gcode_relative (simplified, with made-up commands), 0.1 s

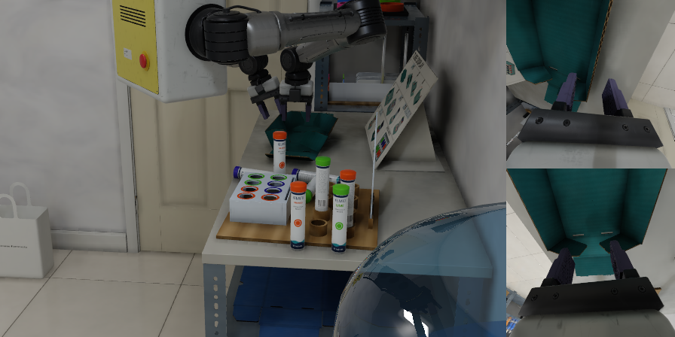R 431 51 969, 4 4 -100, 75 -66 0, 60. L 454 210 941, 26 -27 -93, -63 68 -38, 45. Base. Camera -743 -1607 1528, 49 80 -34, 85 -53 0

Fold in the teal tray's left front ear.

T1 G91 G1 X-6.5 Y-3.0 Z0.5 A-1.1 B0.9 C1.9 S59.6
T2 G91 G1 X1.9 Y-2.4 Z-8.5 A-0.1 B-0.1 C0.1 S34.6
